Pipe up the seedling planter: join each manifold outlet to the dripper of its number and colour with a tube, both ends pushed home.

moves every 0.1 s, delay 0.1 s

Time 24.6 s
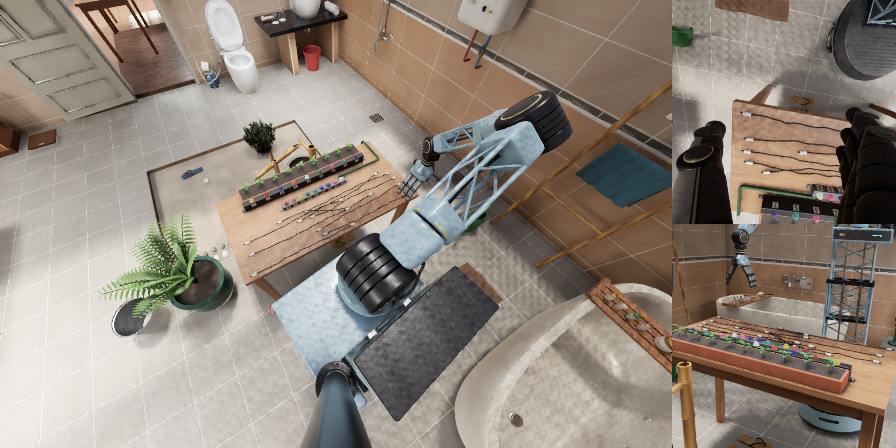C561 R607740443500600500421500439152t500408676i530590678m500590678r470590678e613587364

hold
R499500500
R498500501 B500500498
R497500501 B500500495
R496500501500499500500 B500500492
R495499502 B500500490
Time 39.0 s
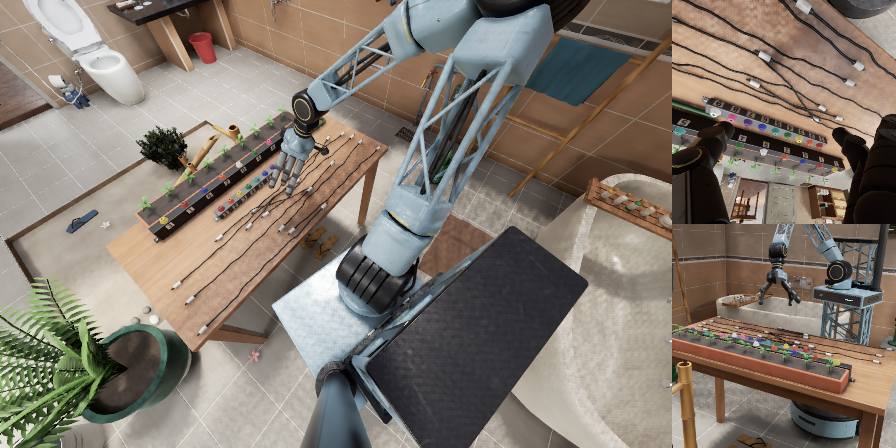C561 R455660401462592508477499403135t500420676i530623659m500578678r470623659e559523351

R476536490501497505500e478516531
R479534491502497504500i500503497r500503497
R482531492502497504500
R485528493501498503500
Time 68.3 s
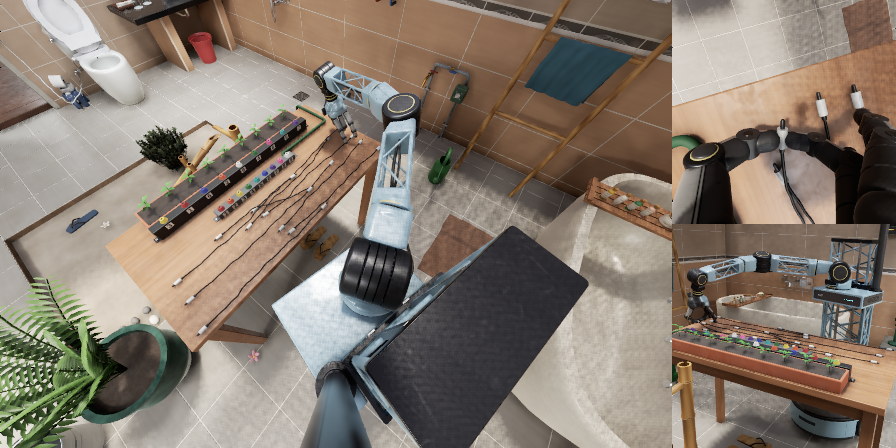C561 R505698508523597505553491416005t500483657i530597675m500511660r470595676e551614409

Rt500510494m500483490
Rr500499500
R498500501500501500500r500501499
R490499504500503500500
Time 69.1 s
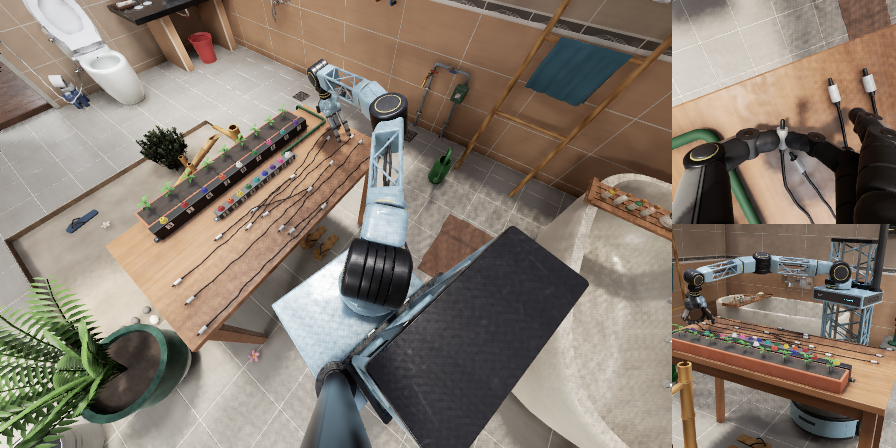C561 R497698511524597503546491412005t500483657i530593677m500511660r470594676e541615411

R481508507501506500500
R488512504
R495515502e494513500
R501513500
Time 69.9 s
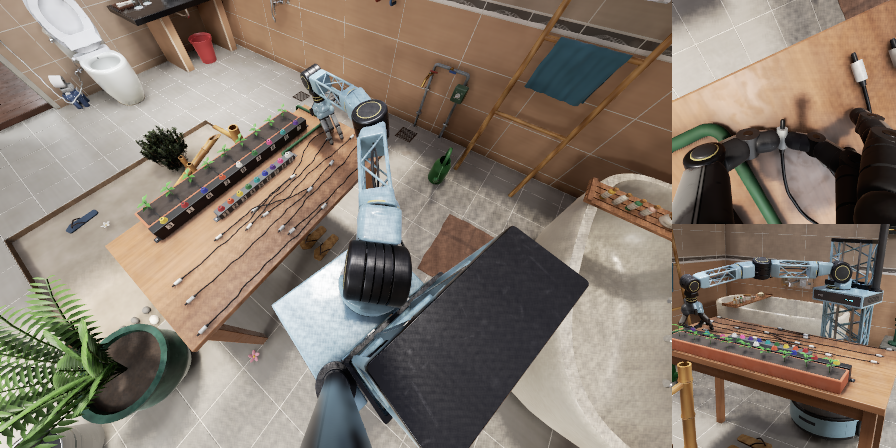C561 R490704513525597500540490409005t500483657i530594676m500511660r470596675e528621413

Rt500518488m500471479
Rt500520486m500468475
Rt500522484m500466472
Rt500517489m500472481r500498501
Rt500506497m500489495r500499500
Rt500499500m500499500r500499500
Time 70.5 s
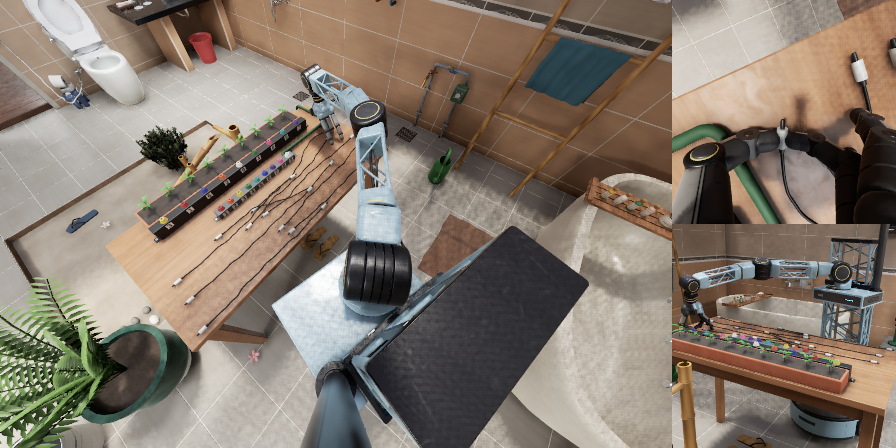C561 R490705513525597499540489409005t500483657i530594676m500511660r470597675e527622413

Rm500501500r500500501
Rt500499499r500499501
Rt500499499m500501499
Rt500497499i500502499m500503499r500499501
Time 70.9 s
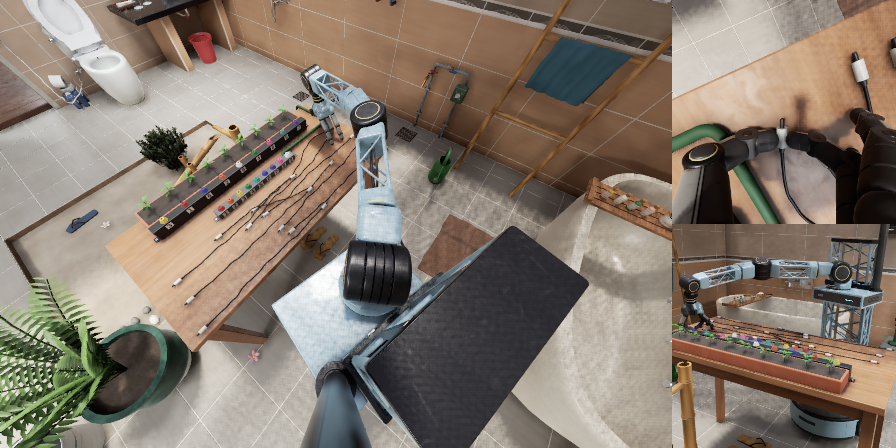C561 R490705513525597499540489409008t500481657i530594676m500512660r470600674e527622413

Rt500493500i500511494m500509499r500506497
Rt500492501i500517491m500511500r500513493
Rt500495501i500522487m500508501r500513492
Rt500498501i500517489r500517488
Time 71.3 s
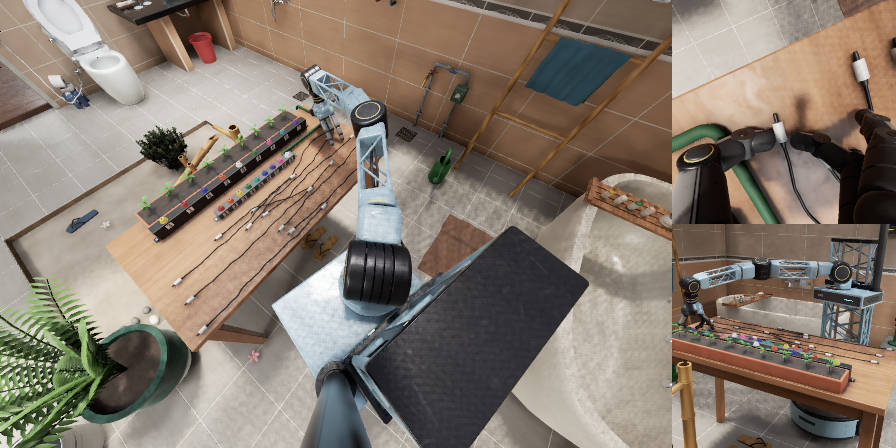C561 R490705513525597500540490409020t500476657i530603672m500519659r470606670e528622413

Ri500513490r500517486
R500499500i500508494r500511491
Ri500505496r500504497
hold
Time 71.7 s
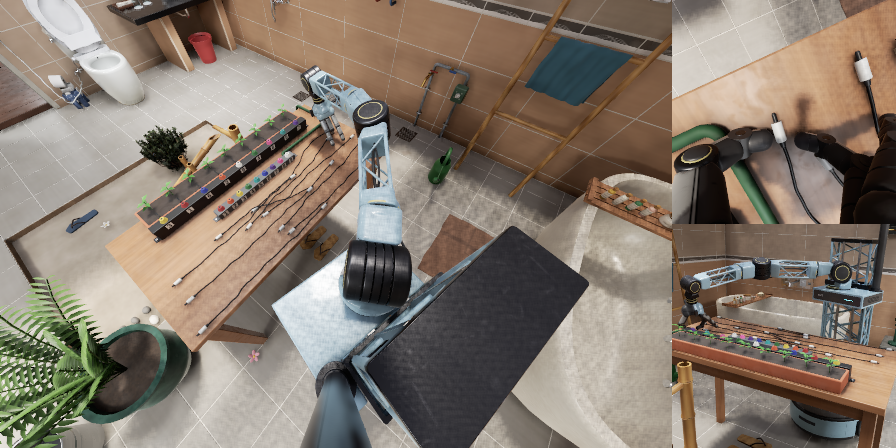C561 R490706513525597502540491409026t500474658i530622659m500523660r470625657e529622412

hold
Ri500503497
R500498500
R500496500
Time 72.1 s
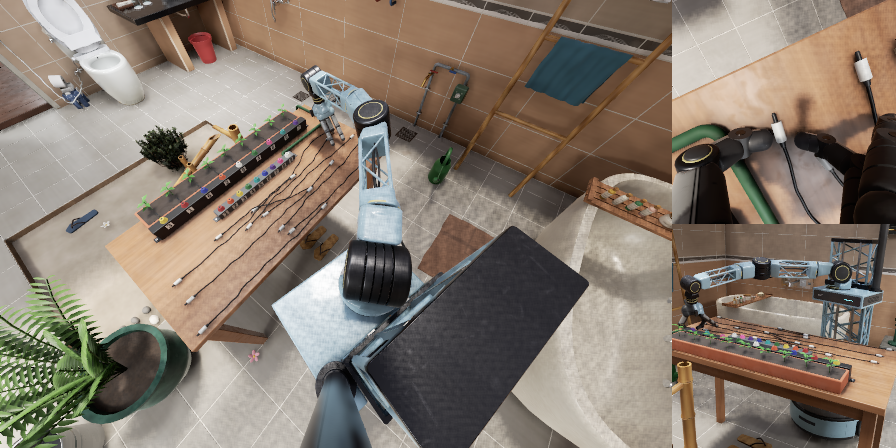C561 R490706513524597502540492409025t500474658i530621660m500523660r470625657e529622412

R500492500
R500488499
R500483499
R500480500
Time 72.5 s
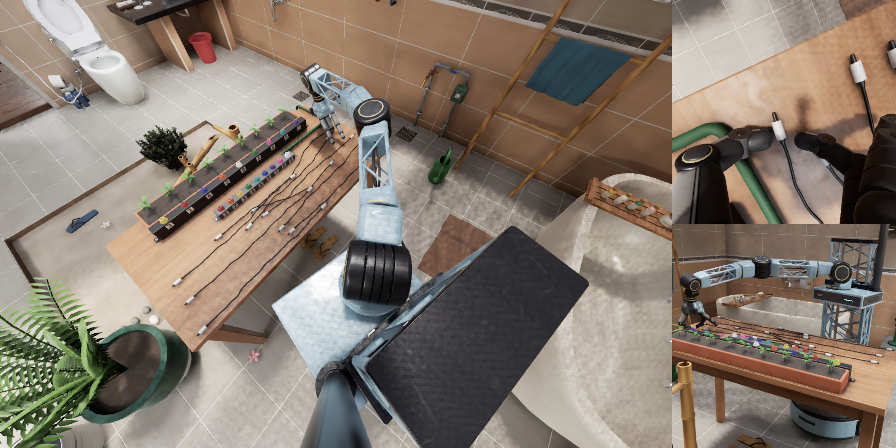C561 R490702513524597502540492409025t500474658i530622659m500523660r470625657e530620412

R499480500
R499483500
R500490500
hold
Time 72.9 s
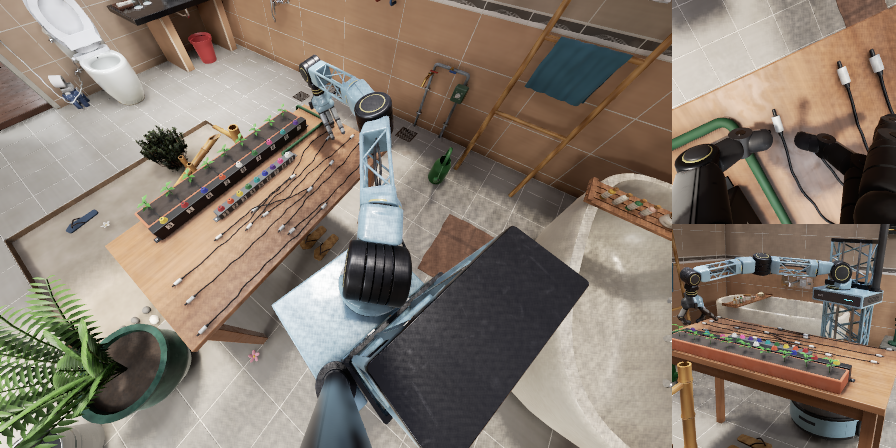C561 R490695513524597502540492409025t500474658i530622659m500523660r470625657e530615412

hold
hold
R499500499
R498500499
B500500498
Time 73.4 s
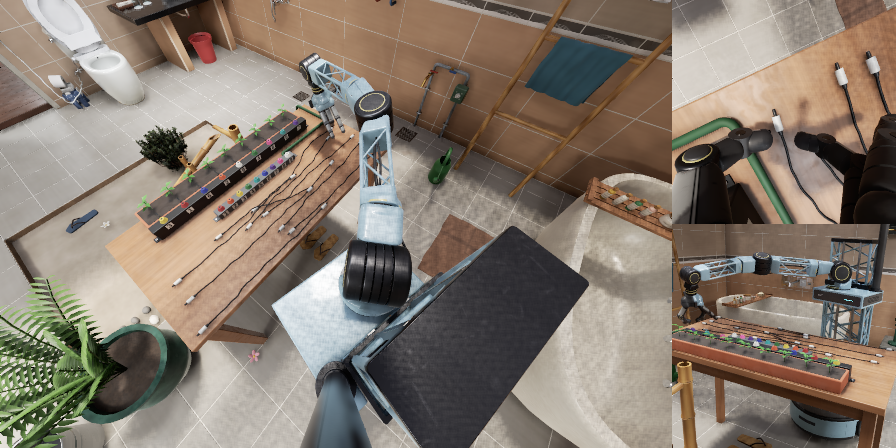C561 R490694513524597502540492409025t500474658i530622659m500523660r470625657e530614412

R499499500e499503501
R499500500e500503500 B500500496
R496500499e499502500 B500500496
R495500499500499500500 B500500495
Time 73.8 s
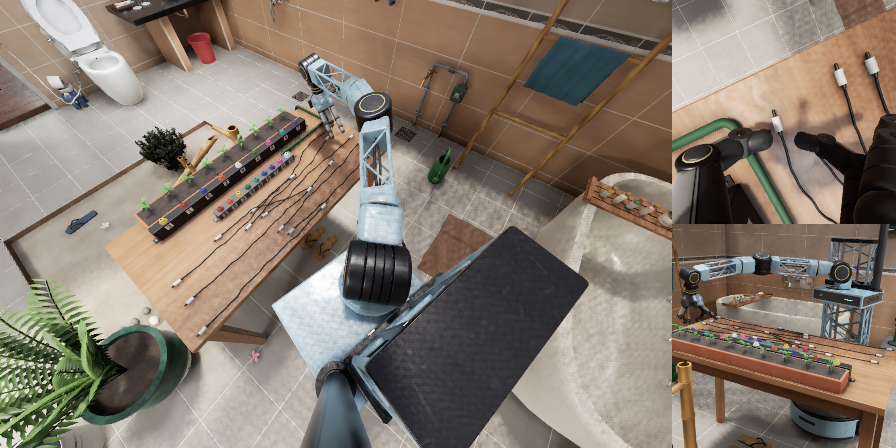C561 R489694513524597502540492409025t500474658i530622659m500523660r470625657e530615412

R493500499 B500500495
R493500499500499500500 B500500493
R492500498 B500500492
R491500498500499500500 B500500492
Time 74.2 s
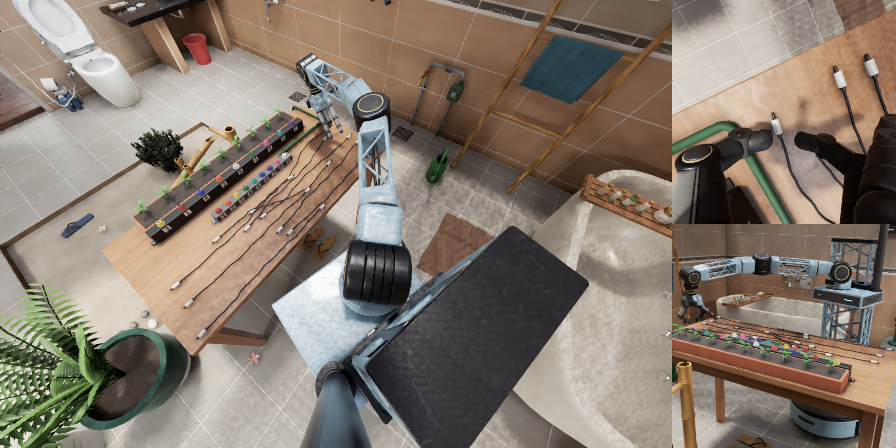C561 R487694513524597502541492409025t500474658i530622659m500523660r470625657e528615412

R488500497500498500500 B500500492
R486500497500498500500 B500500491
R486499497500498500500 B500500490
R485499497 B500500489
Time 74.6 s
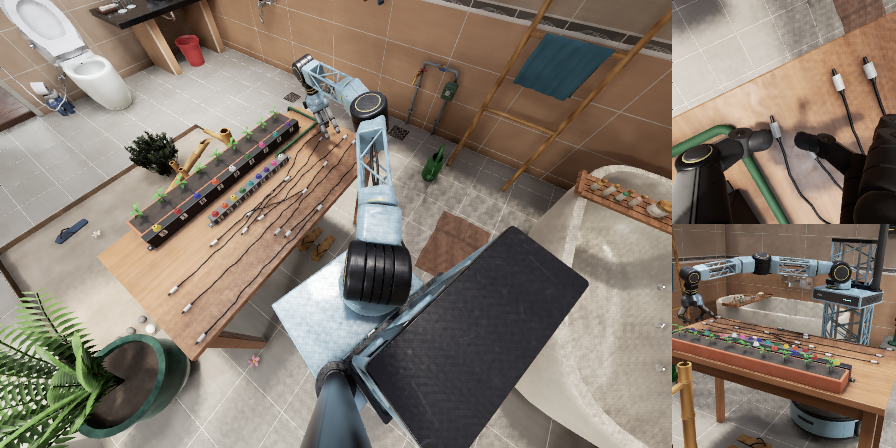C561 R482694512524597502543491410025t500474658i530622659m500523660r470625657e526615412

R484500496500498500500 B500500488
R483500496500498500500 B500500487
R482500496500498500500e491503500 B500500487
R480499495500498500500e491505500 B500500487
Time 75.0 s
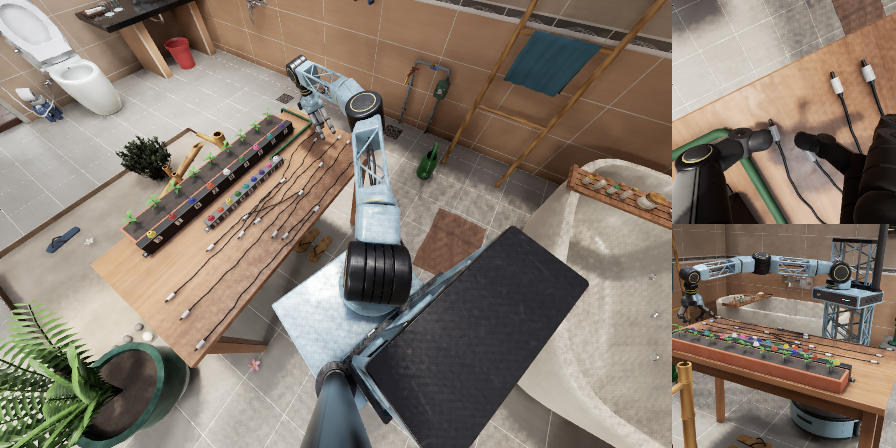C561 R476694510524597503545491411025t500474658i530622659m500523660r470625657e522614412

R479500494500497500500e491503500 B500500486
R478500494500497500500 B500500485
R477500494500497500500 B500500484
R476500493500497500500 B500500483
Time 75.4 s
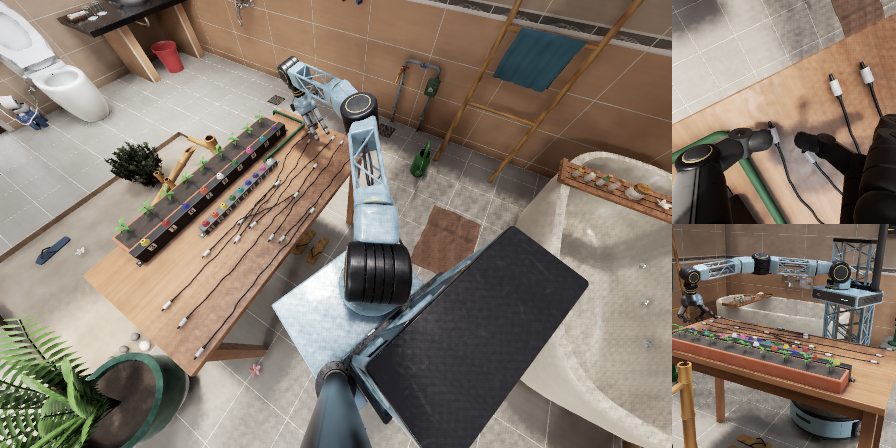C561 R467694508524597504549491413025t500474658i530622659m500523660r470625657e518616413

R476500493500497500500 B500500483
R475500492500497501500 B500500482
R472500491500497501500 B500500482
R473499490500497500500e486502499 B500500481
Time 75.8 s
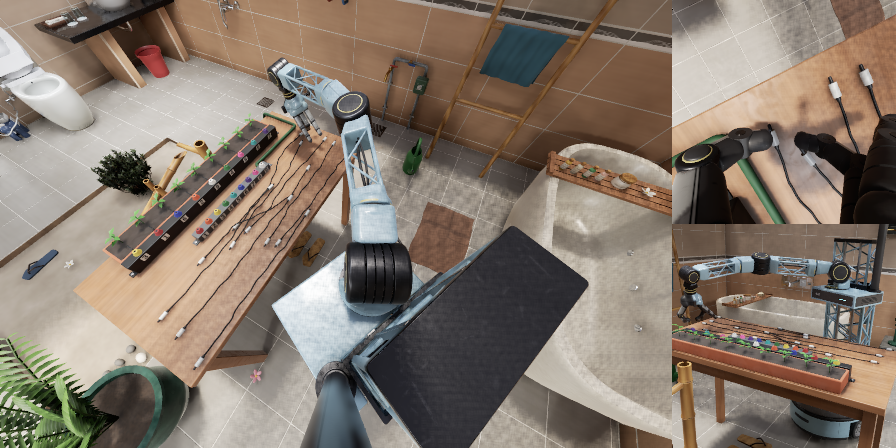C561 R457694505524597505552491415025t500474658i530622659m500523660r470625657e512615412

R471499489500496500500 B500500481
R471500489500496500500 B500500480
R470500489500496500500 B500500479
R469500488500496500500 B500500479
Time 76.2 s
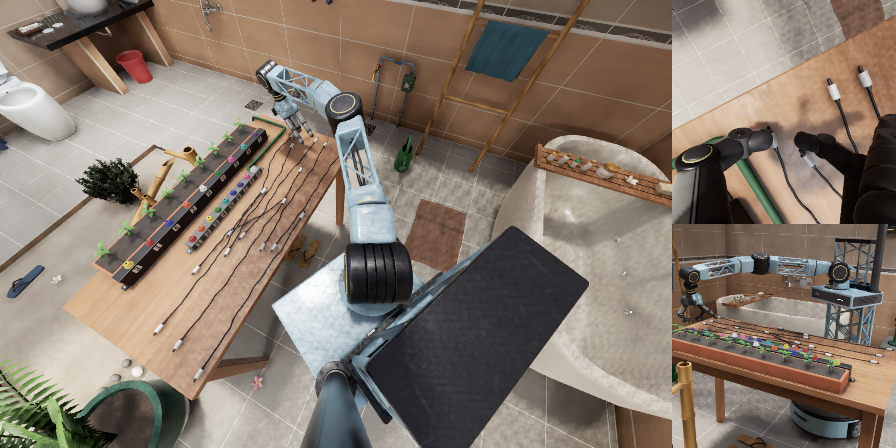C561 R445694501524597506557492418025t500474658i530622659m500523660r470625657e506615412

R469500487500496500500e484502497 B500500479
R468500486500496500500e482503497 B500500478
R468500485500496500500e482502497 B500500477
R467500484500495500500e483500496 B500500477
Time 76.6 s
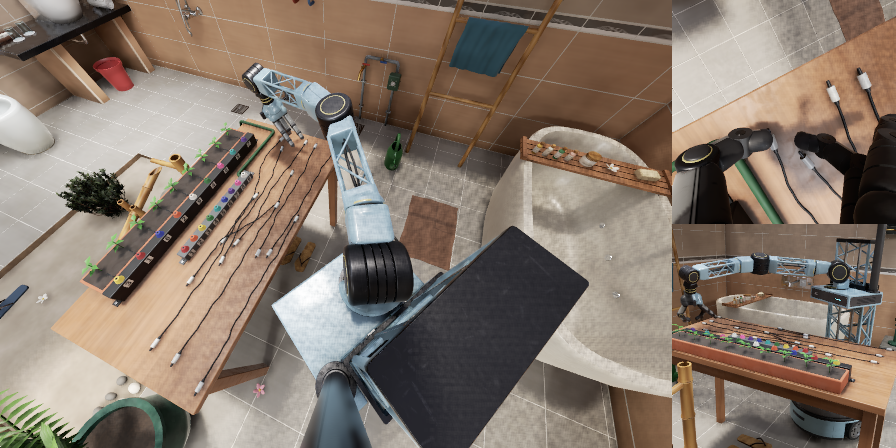C561 R432694496523597508561491421025t500474658i530622659m500523660r470625657e498615410

R467500483500495500500e481500496 B500500477
R466500482500496500500e481501495 B500500477
R466500482500496500500 B500500476
R466499481500495501500 B500500476
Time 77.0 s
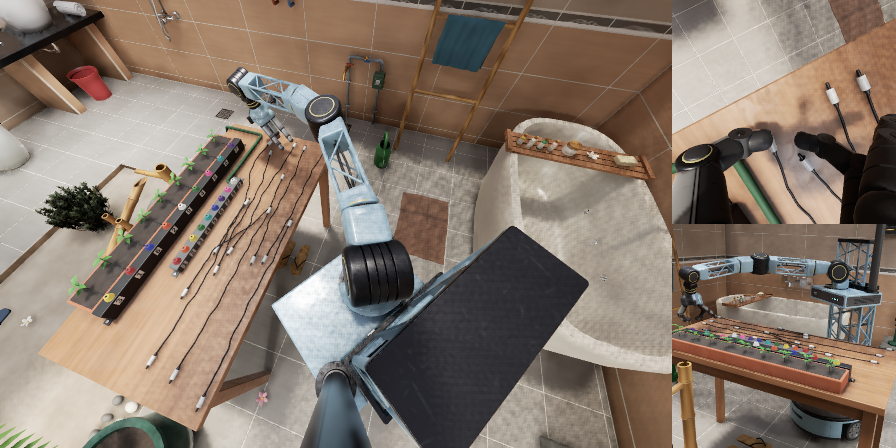C561 R418694489523597509566491426025t500474658i530622659m500523660r470625657e491615409

R466500480500495500500 B500500475
R466500479500495500500e479501494 B500500475
R465500479499495500500e478503492 B500500475
R466500478499495500500e478502492 B500500475
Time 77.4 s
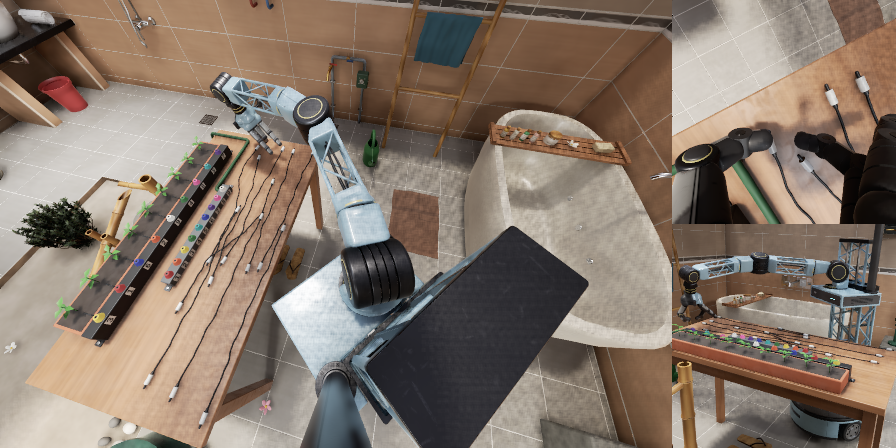C561 R404694481522597511571491430025t500474658i530622659m500523660r470625657e482615406

R465499476500495500500e479502492 B500500474
R466500475500495500500 B500500474
R466501475500495500500 B500500474
R465499474500495501500 B500500474
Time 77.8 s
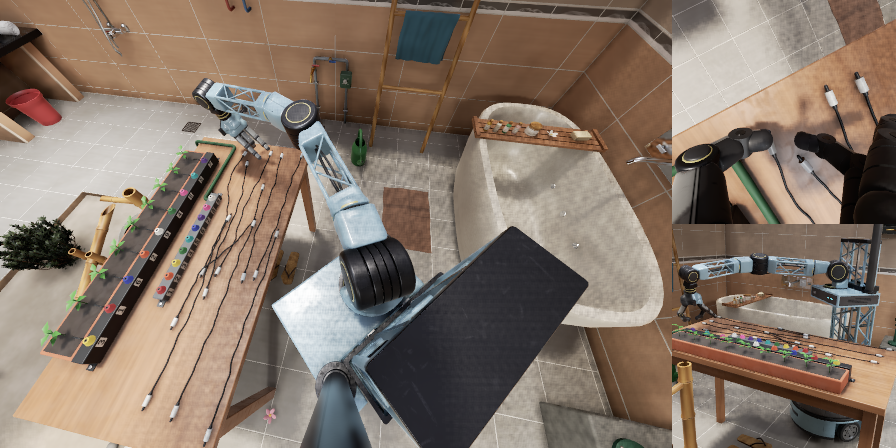C561 R389694471522597512576491436025t500474658i530622659m500523660r470625657e473616403

R466500473500495501500e480500491 B500500473
R467500473500495500500e479501489 B500500473
R467500472500495500500e478502489 B500500473
R466499470500495500500e478502488 B500500474
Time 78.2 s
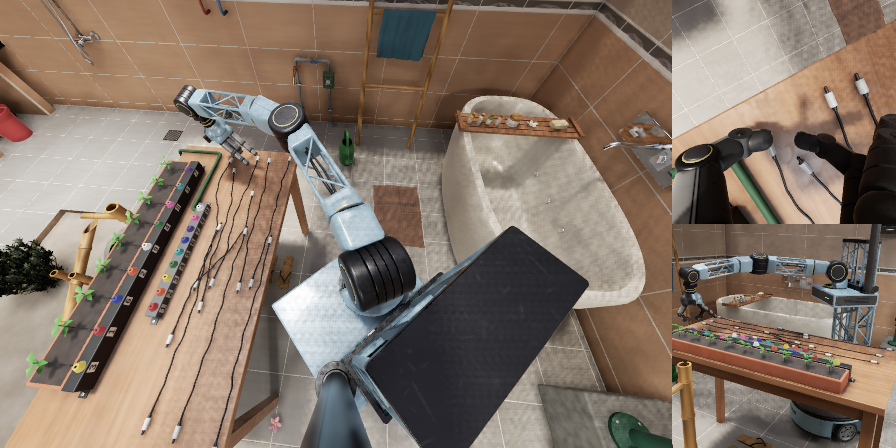C561 R375694460520597514581491442025t500474658i530622659m500523660r470625657e463616398

R467500469500495500500e478501487 B500500474
R468501468500494500500e479499487 B500500473
R469500469500494500500e480501487 B500500473
R470499469500495500500e479501486 B500500473
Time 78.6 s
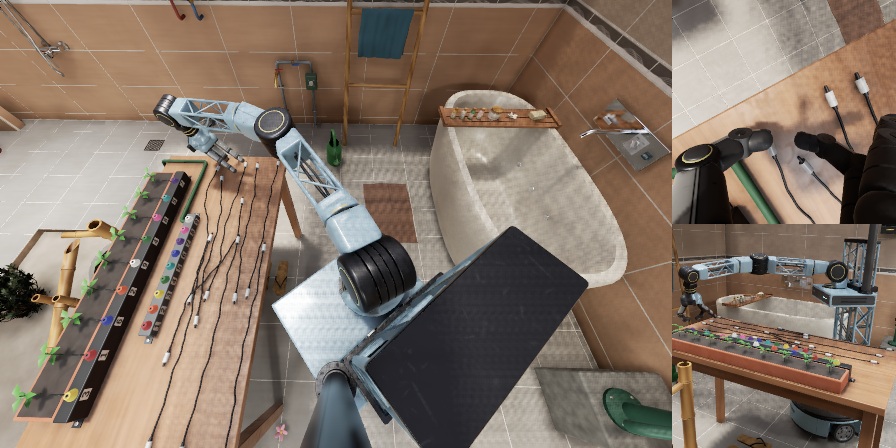C561 R361694447519597515585491448025t500474658i530622659m500523660r470625657e454616393

R470500467500495500500e480502486 B500500474
R470501466500495500500 B500500474
R471499466500495501500 B500500474
R472499467500495501500 B500500473
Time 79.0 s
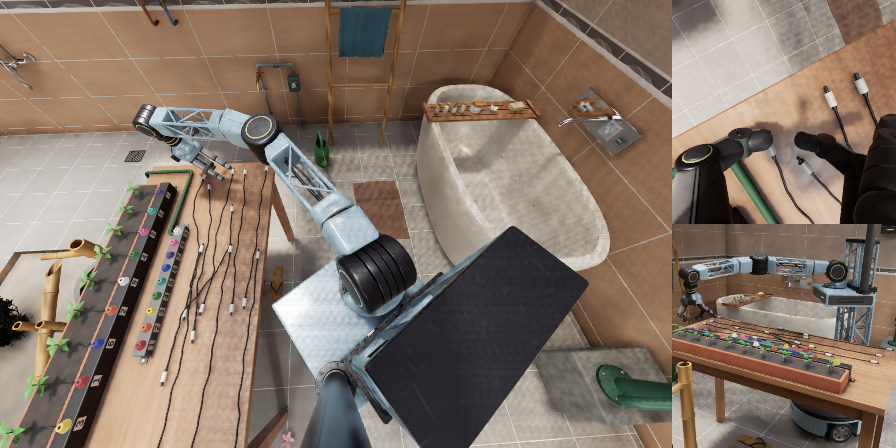C561 R349694434518597517589491454025t500474658i530622659m500523660r470625657e446617387

R474500467500495500500e481501484 B500500474
R474500466500494500500e482503485 B500500474
R474500464500494500500e481504484 B500500475
R475499465500495500500 B500500475
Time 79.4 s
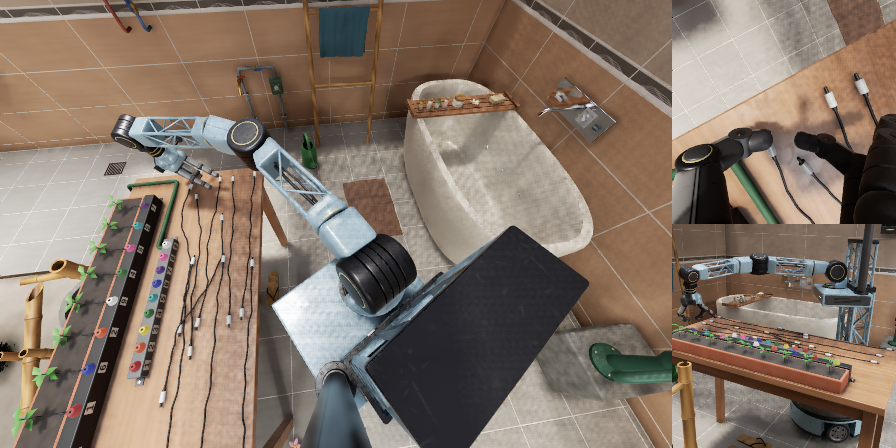C561 R337694420517597518592491462025t500474658i530622659m500523660r470625657e438617381

R475500464500495500500 B500500475
R477499464500495500500 B500500475
R479500465499495500500 B500500475
R479500465499495500500e486503483 B500500475
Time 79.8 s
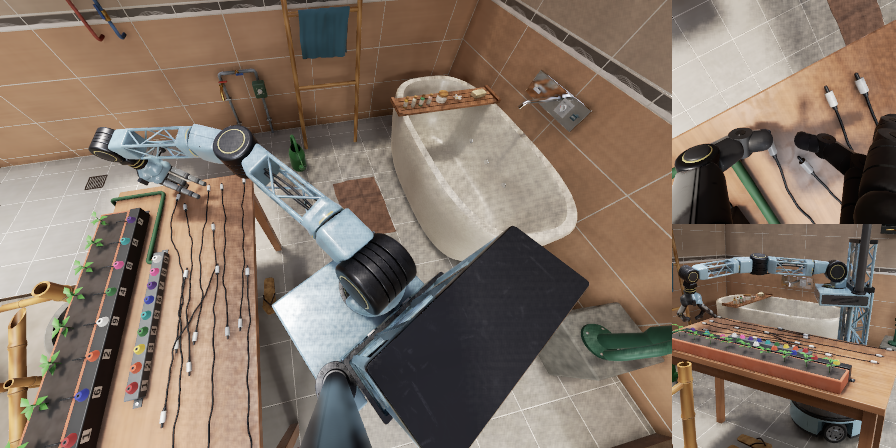C561 R327694405516597520594491468025t500474658i530622659m500523660r470625657e430616373

R479500465500495501500e485502484 B500500476
R481500464500495501500e485502484 B500500477
R481499464500495500500e485501481 B500500477
R482499464500495500500e484502481 B500500477
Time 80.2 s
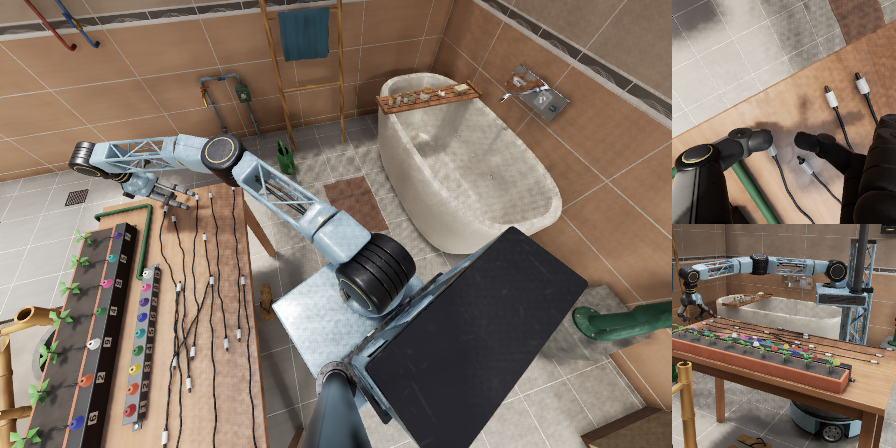C561 R318694390514597520597492475025t500474658i530622659m500523660r470625657e423617366

R483500466500496500500 B500500478
R484501466500496500500 B500500478
R485499466500496500500 B500500479
R486499466500496500500 B500500479
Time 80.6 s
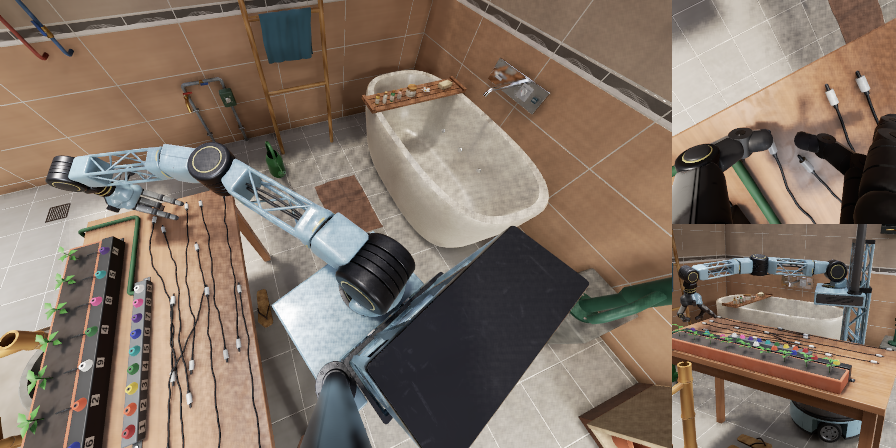C561 R311694376513597521598491482025t500474658i530622659m500523660r470625657e417617357

R487500466500495501500 B500500480
R487500468500495501500e491503486 B500500480
R489499470500496500500 B500500481
R489500469500496500500 B500500481
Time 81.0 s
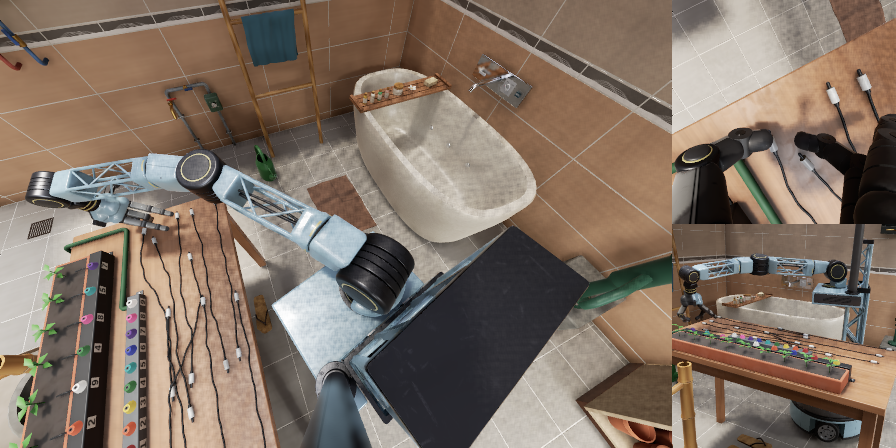C561 R305694362511597522599492488025t500474658i530622659m500523660r470625657e413617350

R489500469500496500500 B500500482
R491499471500497500500 B500500482
R491500471500497500500 B500500483
R492500471500496500500 B500500484
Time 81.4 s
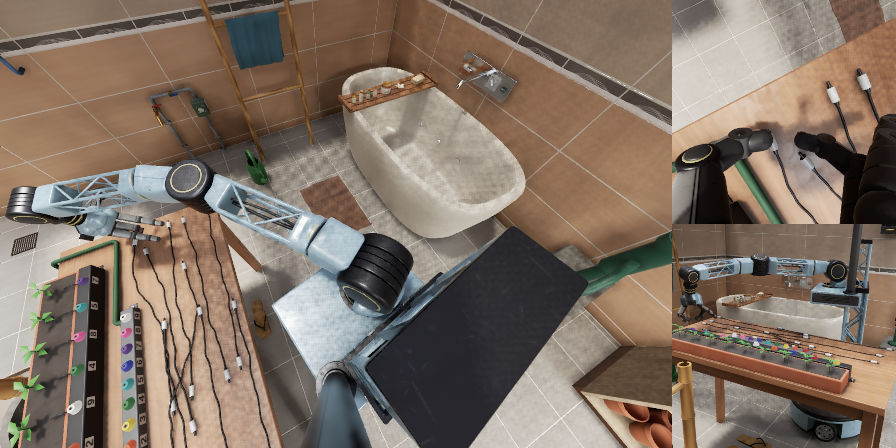C561 R301694349510597523599491493025t500474658i530622659m500523660r470625657e409618342

R493500472500496500500e494503486 B500500484
R493499473500497500500 B500500485
R493500475499497500500 B500500486
R494499475500497500500 B500500487
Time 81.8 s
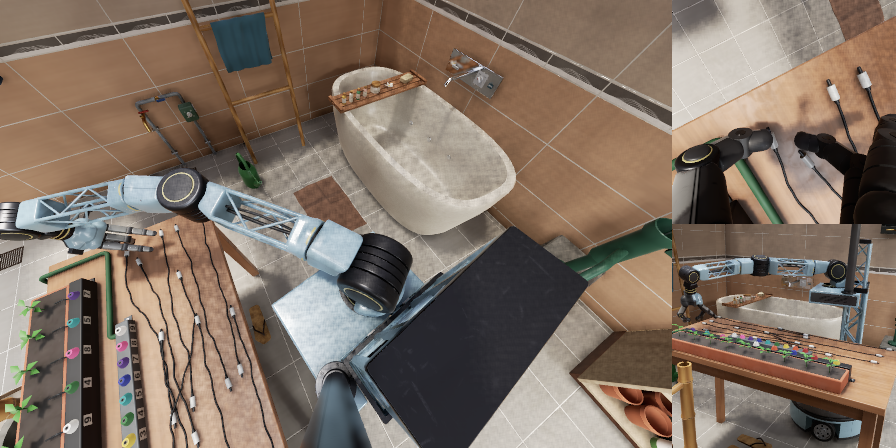C561 R297694337509597523600491498025t500474658i530622659m500523660r470625657e406618336

R495500477500497500500 B500500487
R495500478500497500500 B500500487
R496500479500497500500 B500500488
R496500480 B500500489
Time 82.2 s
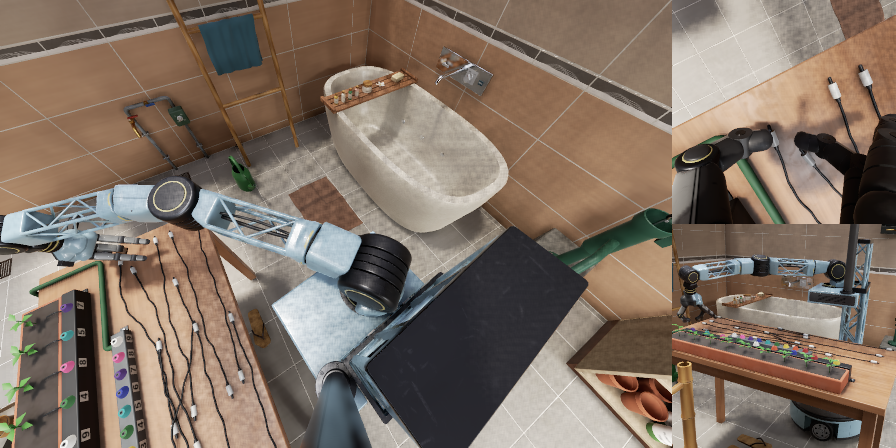C561 R295694327508597523600491503025t500474658i530622659m500523660r470625657e403618329

R497499480500498501500 B500500490
R497500481500497500500e498503491 B500500491
R497499484 B500500492
R497500484500498500500 B500500492
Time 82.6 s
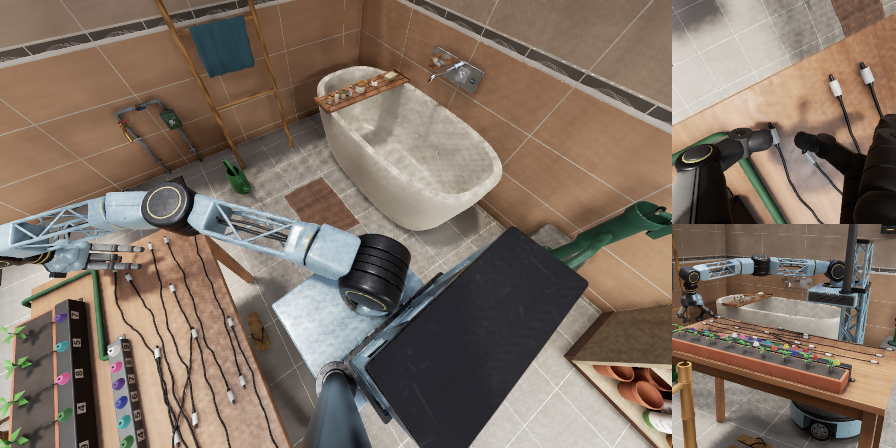C561 R293694319507597524599491506025t500474658i530622659m500523660r470625657e402618325

R498499485 B500500493
R499499488500499500500 B500500494
R498500489499499500500 B500500495
R498500489499498500500 B500500495
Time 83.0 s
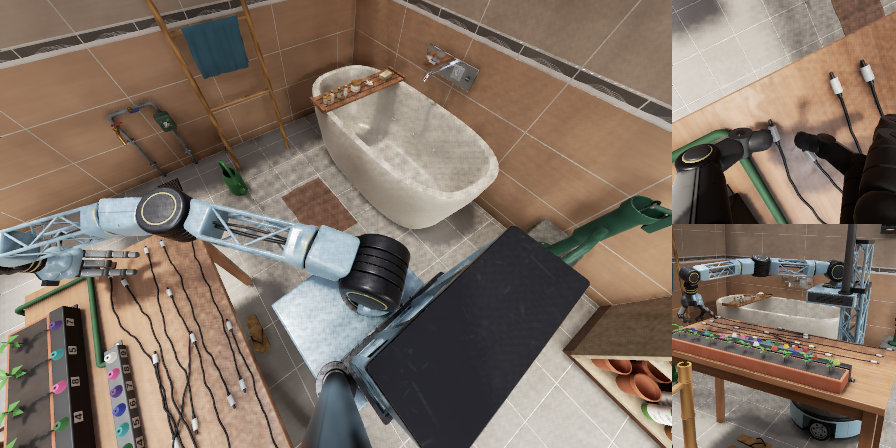C561 R292693313507597524599491508025t500474658i530622659m500523660r470625657e400618321

R499500491 B500500496
R500499493 B500500497
R500500494501499500500
R500499495 B500500499
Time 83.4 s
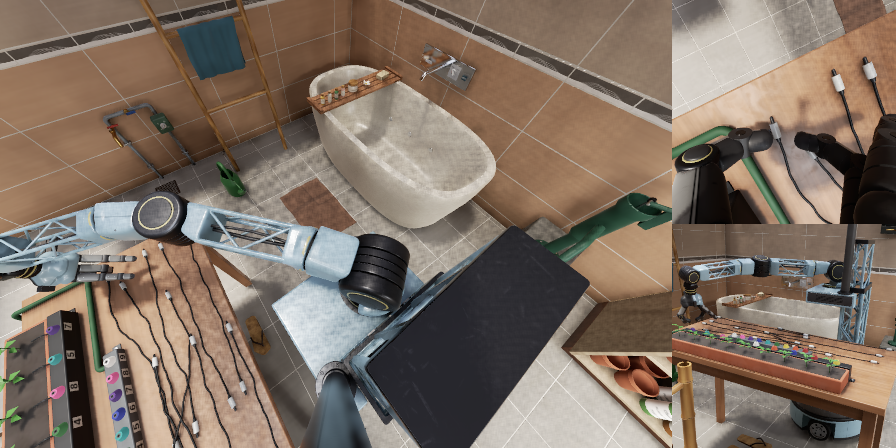C561 R292693309506597523599491510025t500474658i530622659m500523660r470625657e400618319

R499499493500499500500
R499500491
R500500491 B502500500
R502500494 B503500500
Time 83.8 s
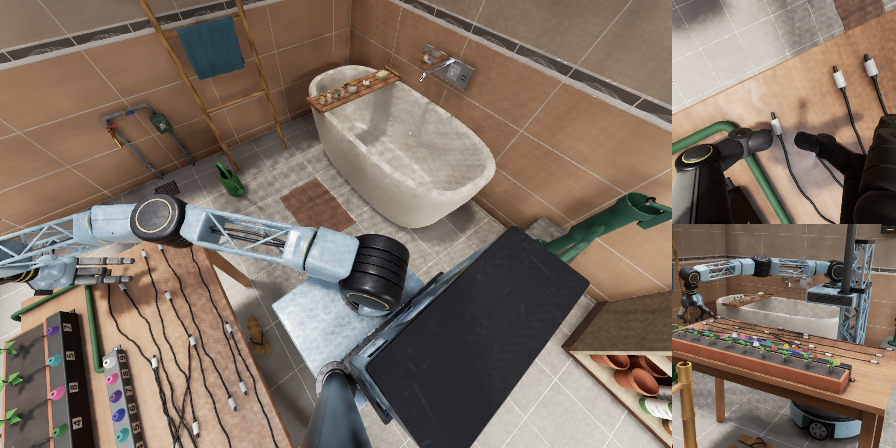C561 R291693306506597524599491511025t500474658i530622659m500523660r470625657e399618316

R503500497 B504500500
R503500497 B504500500
R503499495 B506500500
R504500495 B507500500
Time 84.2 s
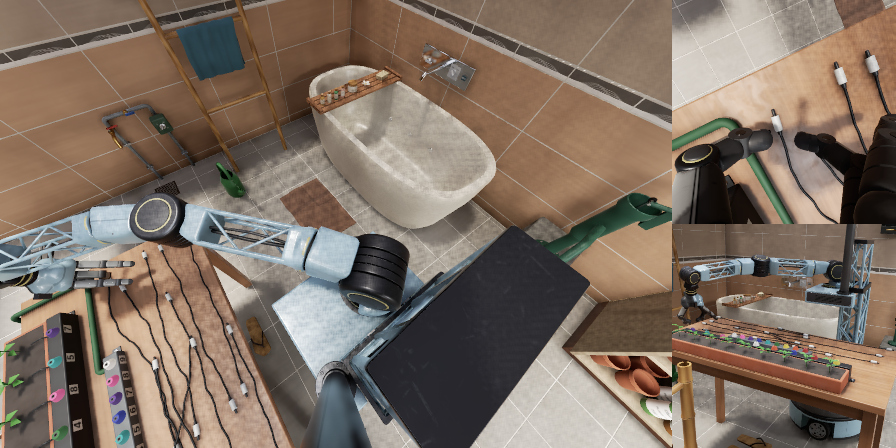C561 R292693304506597524599491511025t500474658i530622659m500523660r470625657e399617317

R505499495e503501508 B508500500
R506499493 B509500500
R507500492 B510500500
R507501492 B511500500
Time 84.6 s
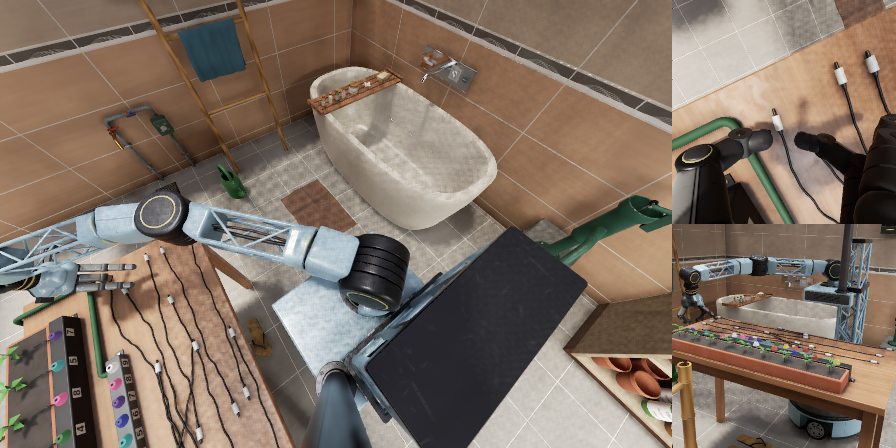C561 R294695302506597524599491512025t500474658i530622659m500523660r470625657e400619320

R507500491 B511500500
R508499490 B512500500
R508500490 B513500500
R509499490 B514500500
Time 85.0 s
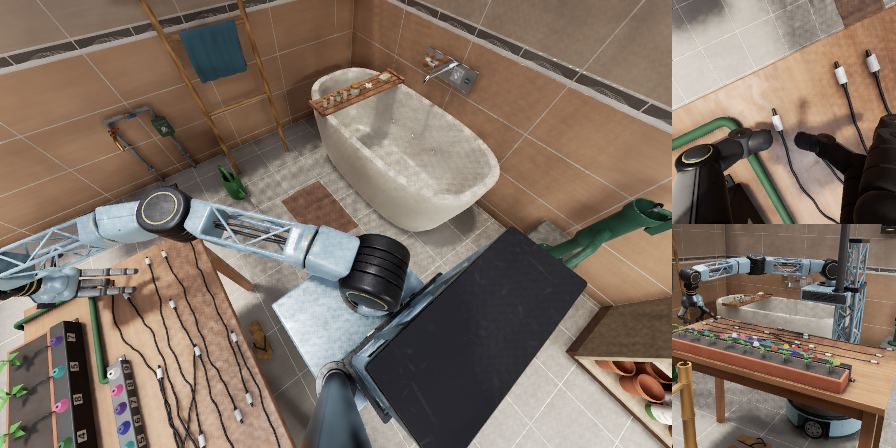C561 R297695298506597524599491511025t500474658i530622659m500523660r470625657e401618322

R509499490 B515500500
R510499489 B516500500
R510500488e502501505 B516500500
R510500487e503501505 B516500500
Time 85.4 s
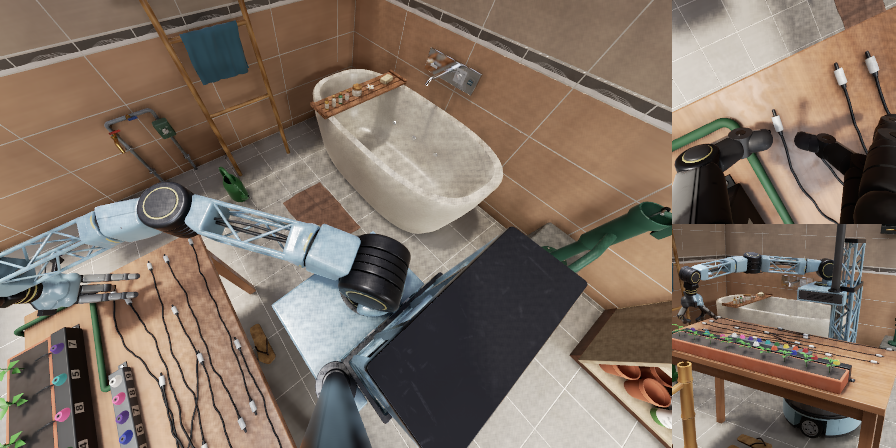C561 R301695293506597524599491511025t500474658i530622659m500523660r470625657e402616324

R510500486e502500503 B517500500
R510499486e501498502 B517500500
R511500487e501499503 B517500500
R511500487e502500504 B518500500
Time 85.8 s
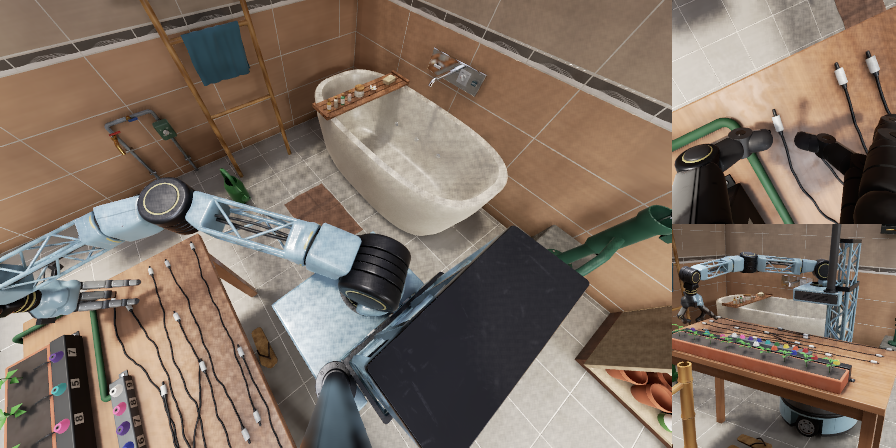C561 R305694288506597524599491512025t500474658i530622659m500523660r470625657e402615326

R511500486 B518500500
R510500486 B518500500
R511499485 B518500500
R511499486500499500500 B518500500
